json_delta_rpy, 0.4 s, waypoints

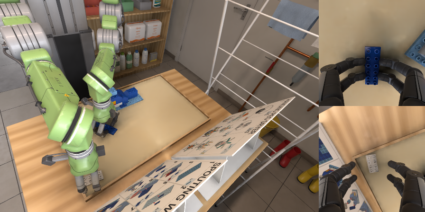R 672 -186 905, 0 0 -100, -94 33 0, 75, tips 19 -46 147, 18 46 147, -18 46 146, -18 -46 147. L 503 -61 847, 0 -1 -100, -50 87 -1, 26, tips 18 22 129, 18 -20 129, -18 -21 129, -18 21 130. Base. Camera 921 -207 1448, -48 51 -71, 61 78 15

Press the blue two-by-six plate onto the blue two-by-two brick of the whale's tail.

{"right": {"position": {"x": 0.3, "y": -0.1, "z": -0.2}, "thumb": {"thumb_x": 0.0, "thumb_y": -0.4, "thumb_z": 0.3}, "index": {"index_x": 0.0, "index_y": 0.4, "index_z": 0.0}, "middle": {"middle_x": 0.0, "middle_y": 0.4, "middle_z": 0.0}, "ring": {"ring_x": 0.0, "ring_y": -0.4, "ring_z": 0.0}}, "left": {"position": {"x": -2.8, "y": 4.6, "z": 44.8}, "rotation": {"roll": 0.0, "pitch": 0.1, "yaw": -0.8}, "grip": 0.09, "thumb": {"thumb_x": 0.0, "thumb_y": 0.2, "thumb_z": 0.0}, "index": {"index_x": 0.0, "index_y": 3.7, "index_z": -1.1}, "middle": {"middle_x": 0.0, "middle_y": 4.5, "middle_z": -1.5}, "ring": {"ring_x": 0.0, "ring_y": -4.6, "ring_z": -1.4}}}
